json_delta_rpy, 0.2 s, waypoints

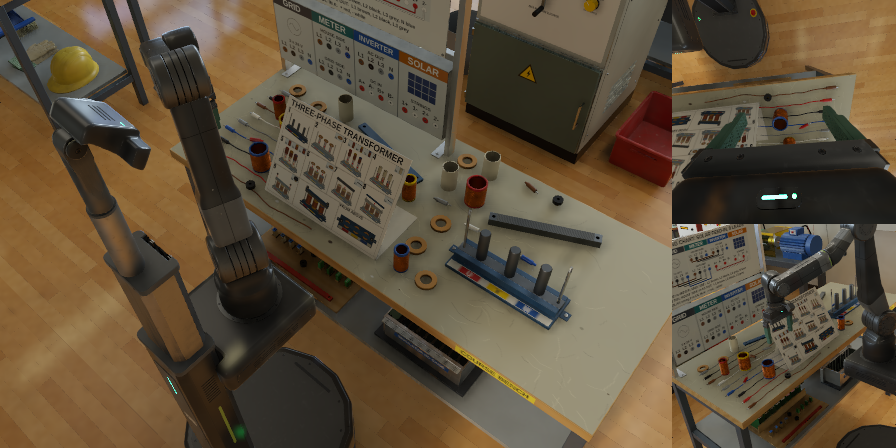R 287 388 287, 0 0 -100, 0 100 0, 110. Base. Camera -407 -827 1437, 44 46 -77, 68 -73 -5

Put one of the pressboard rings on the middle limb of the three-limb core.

{"arm": {"position": {"x": 2.4, "y": -16.6, "z": -1.1}, "rotation": {"roll": -0.1, "pitch": 0.7, "yaw": -3.3}, "grip": 0.73}, "base": {"forward": 0.1, "left": -0.3, "turn_left": 0.0}}
